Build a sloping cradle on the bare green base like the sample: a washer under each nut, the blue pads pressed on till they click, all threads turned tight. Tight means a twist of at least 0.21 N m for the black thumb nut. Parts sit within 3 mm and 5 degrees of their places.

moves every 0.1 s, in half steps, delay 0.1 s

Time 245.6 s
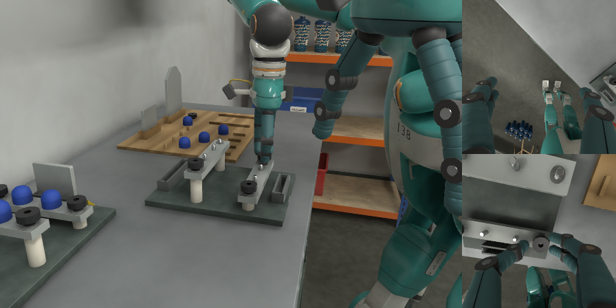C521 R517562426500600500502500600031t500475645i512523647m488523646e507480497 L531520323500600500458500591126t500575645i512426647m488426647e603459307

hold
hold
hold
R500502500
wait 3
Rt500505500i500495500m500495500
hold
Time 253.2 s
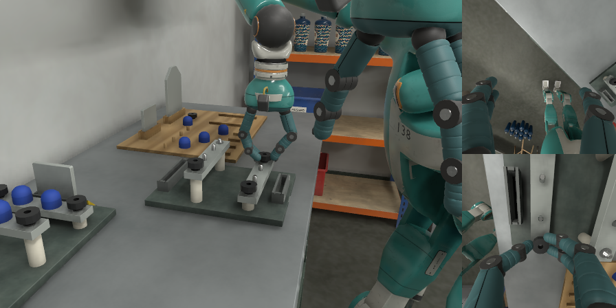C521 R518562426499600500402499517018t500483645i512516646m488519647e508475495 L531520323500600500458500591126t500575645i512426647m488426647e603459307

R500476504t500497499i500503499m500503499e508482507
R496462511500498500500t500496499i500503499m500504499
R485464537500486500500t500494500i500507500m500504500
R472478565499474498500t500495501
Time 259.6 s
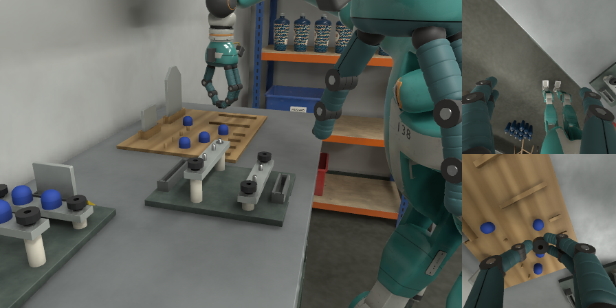C521 R494552490500600500585500447018t500482645i512515646m488519647e544477544 L531520323500600500458500591126t500575645i512426647m488426647e603459307

R515496426499410498500i500493498
R510496426497412499500e457498468
R506498428497414499500
R503496425500412500500
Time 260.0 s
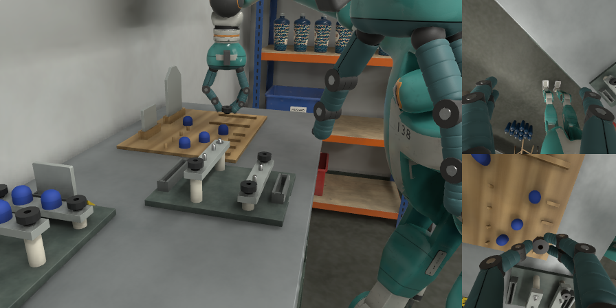C521 R497551473500600500599500513018t500482645i512516646m488519647e535478538 L531520323500600500458500591126t500575645i512426647m488426647e603459307

R501498426500412500500m500485494
R494496425498412501500t500514495i500492497m500484494
R492496426499414498500t500516493i500490496m500482493
R491498424499424498500t500518492i500488495m500481492e452498435
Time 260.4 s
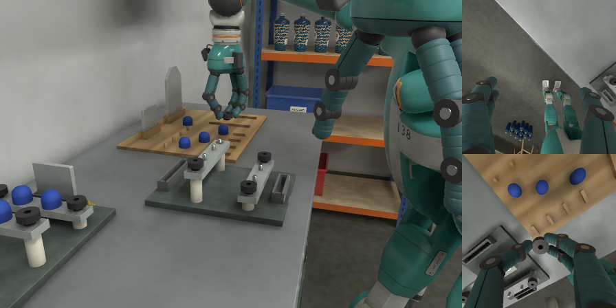C521 R497550457500600500569500573018t500482645i512515646m488519646e524478528 L531520323500600500458500591126t500575645i512426647m488426647e603459307

R490498422498440501500t500519491m500480492
R491498424498466501500t500517493i500491497m500482493
R494502429500490500500t500513495i500494498m500485494
R494502443
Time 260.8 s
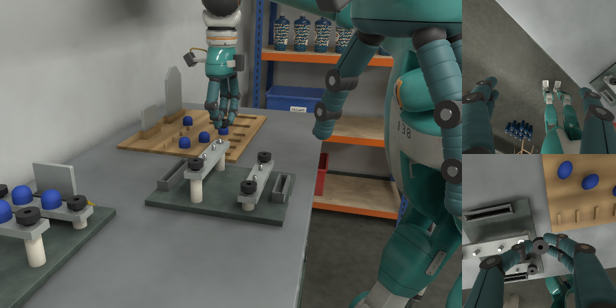C521 R496550440500600500538500593017t500482645i512515646m488519646e514478513 L531520323500600500458500591126t500575645i512426647m488426647e603459307

R494504461
R497504481
R499502494
hold
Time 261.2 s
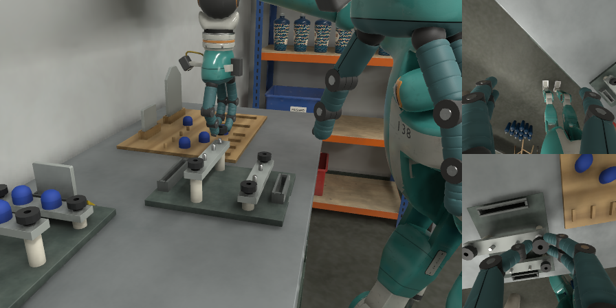C521 R495551432500600500538500593018t500482645i512515646m488519646e510479505 L531520323500600500458500591126t500575645i512426647m488426647e603459307

hold
hold
R498504501498498496500
R496508502496498493500
R498508501
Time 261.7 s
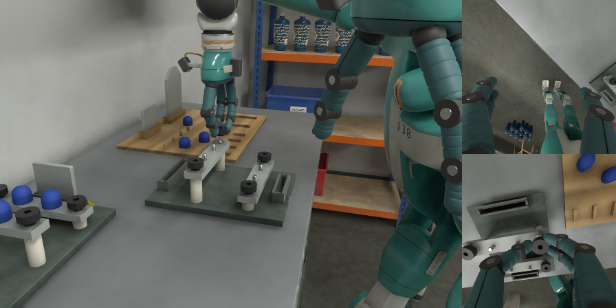C521 R494551432502600499537500593018t500482645i512515646m488519646e510480505 L531520323500600500458500591126t500575645i512426647m488426647e603459307

R500506500
R500506500
R500506500
R500506500
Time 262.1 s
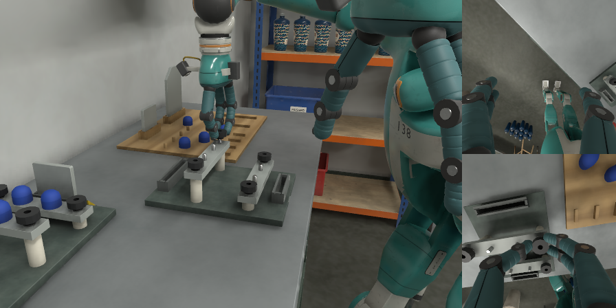C521 R494553432503600498537500593018t500482645i512515646m488519646e509481505 L531520323500600500458500591126t500575645i512426647m488426647e603459307

R500506500
R500506500
R500506500i500494498
R500500500t500516493i500492497m500482493
Rt500517493i500491497m500481493
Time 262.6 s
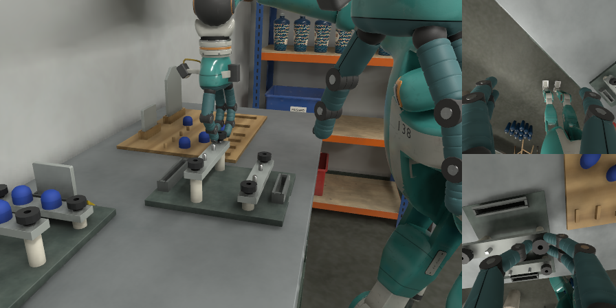C521 R494554432503600498537501593018t500482645i512515646m488519646e509481505 L531520323500600500458500591126t500575645i512426647m488426647e603458307

hold
hold
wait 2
R501502502500528500500t500515494i500493498m500483493
R501502502500558500500t500513495i500495498m500484494
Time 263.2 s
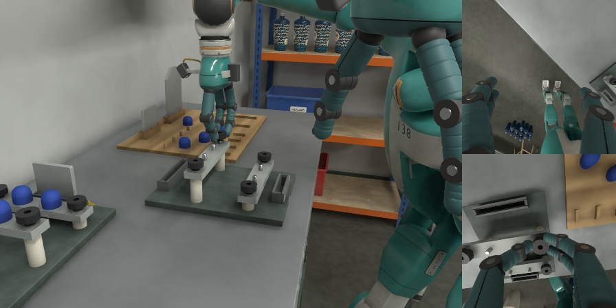C521 R494554432503600498537500593018t500482645i512515646m488519646e509481505 L531520323500600500458500591126t500575645i512426647m488426647e603459307

R501502502500586500500t500514494i500494498
R501502502500606500500t500516493i500492497m500482493e504490504
R503502501501614502500t500518492i500490497m500480492
R503502501501618502500t500519492
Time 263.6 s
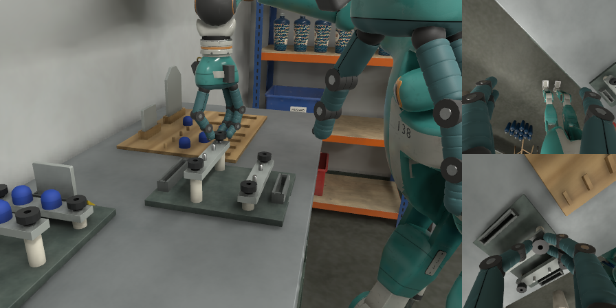C521 R494554433502600497584500555018t500482645i512515646m488519646e510480506 L531520323500600500458500591126t500575645i512426647m488426647e603458307

R503502501500616500500t500517493i500491497m500481492e503490501
R504502498500616500500t500519492i500490497m500480492
R504502498500618500500
R503502496500618500500e499494494
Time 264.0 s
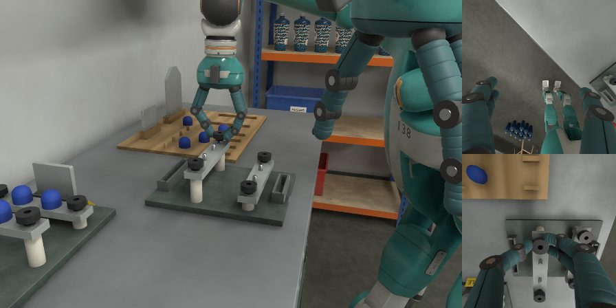C521 R495554433499600497595500470017t500482645i512515646m488519646e511479507 L531520323500600500458500591126t500575645i512426647m488426647e603459307

R503502496500616500500
R500502496501616502500e498488487
R500502496501616502500
R499502494501618502500
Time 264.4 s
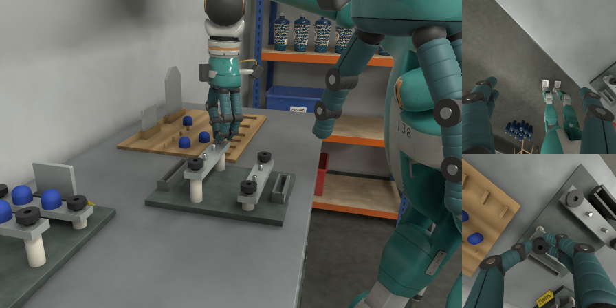C521 R496554433497600499536501407017t500482645i512515646m488519646e511477505 L531520323500600500458500591126t500575645i512426647m488426647e603459307

R497502495500618500500e497492486
R497502495498618501500
R496502496501618502500
R496502496501618502500e497494486
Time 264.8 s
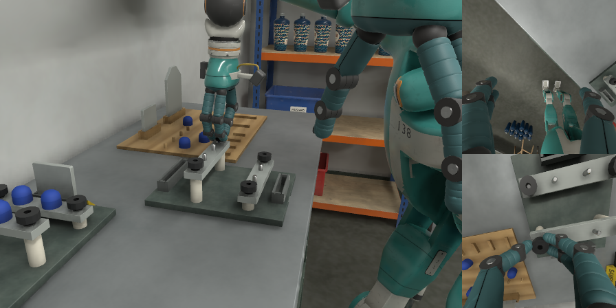C521 R496554432498600502450500413017t500482645i512514646m488519646e510475503 L531520323500600500458500591126t500575645i512426647m488426647e603458307

R494502496501618502500
R495502498500616500500
R495502498500616500500e500492491
R493502499501616502500
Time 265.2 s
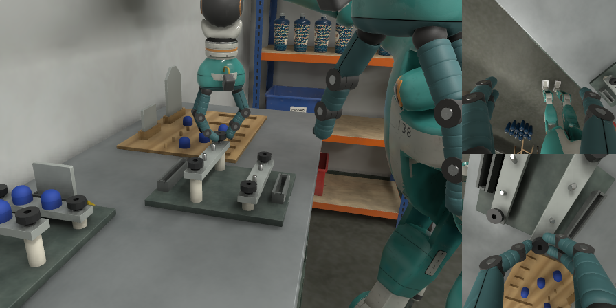C521 R496554432500600503401501484017t500482645i512514646m488518646e510474500 L531520323500600500458500591126t500575645i512426647m488426647e603458307

R494502501501618502500
R495502503501620502500e503492501
R496502502500618500500
R496502502500612500500e504488500
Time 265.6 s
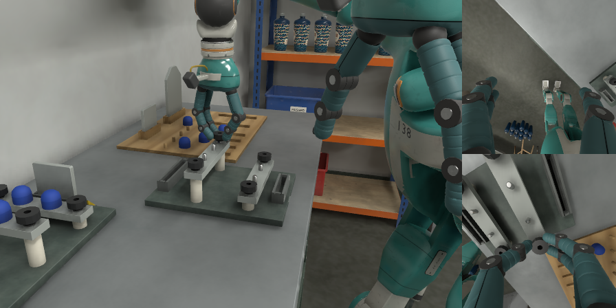C521 R495554432503600502426500567017t500482645i512514646m488518646e510472500 L531520323500600500458500591126t500575645i512426647m488426647e603459307

R497502504500590500500
R499502503501564502500
R500502500500534500500
R500502500
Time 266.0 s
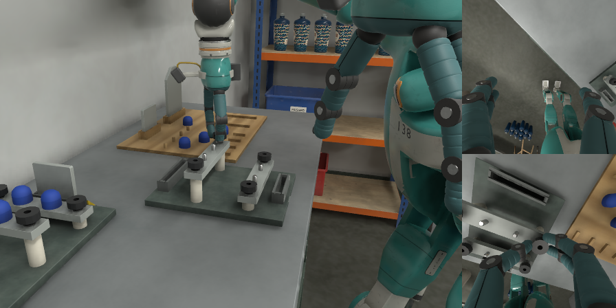C521 R494554432503600500485501599017t500482645i512514646m488519646e511471500 L531520323500600500458500591126t500575645i512426647m488426647e603459307

hold
hold
R504498498502494504500t500510496i500496498m500489496
R506496499501486506500t500499500i500499500m500499500
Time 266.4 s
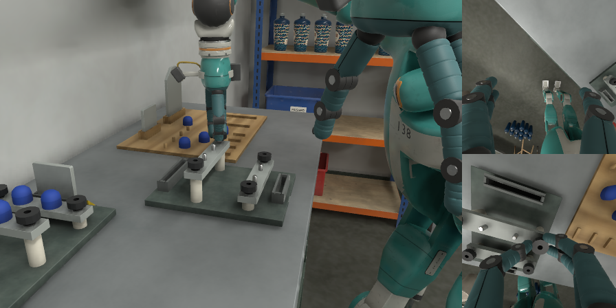C521 R494554432504600499490501599017t500482645i512514646m488519646e511471501 L531520323500600500458500591126t500575645i512426647m488426647e603459307

R506496499500472504500t500498500i500501500m500501500
R504496500499456503500t500498500i500502500m500503500
R504498500500434500500t500497500i500503500m500504500
R502498499500414500500t500497500i500502499e499504503
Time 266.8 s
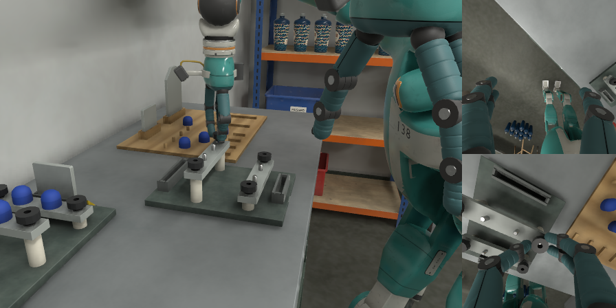C521 R495553432500600500470500596022t500480645i512517647m488520646e511471501 L531520323500600500458500591126t500575645i512426647m488426647e603459307

R500500500500402500500i500501499m500501500
R500500500499394498500m500499500
R501500502499392498500i500503500m500499500e499506503
R501500502500392500500t500499500m500500501
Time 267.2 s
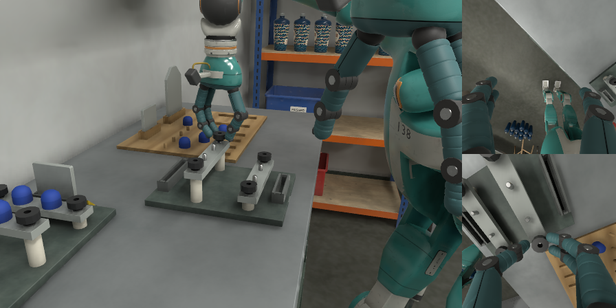C521 R495553432500600500415500552027t500477645i512520646m488523646e511472502 L531520323500600500458500591126t500575645i512426647m488426647e603459307

R501500502500390500500i500503500m500501500
R499502503499390498500m500501500
R499500503499392498500e500504504
R498500501500392500500
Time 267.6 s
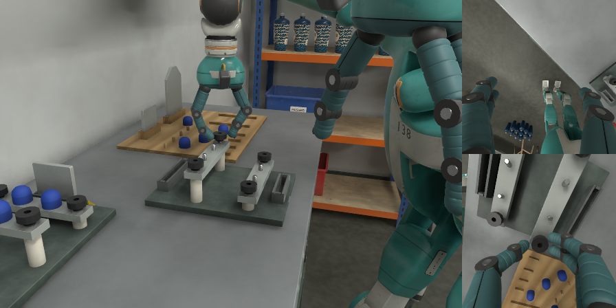C521 R496553432500600500404500472030t500476645i512523646m488523646e510475503 L531520323500600500458500591126t500575645i512426647m488426647e603459307

R498500501500392500500
R498500501500390500500
R498500501500392500500e500504504
R498500501499392498500
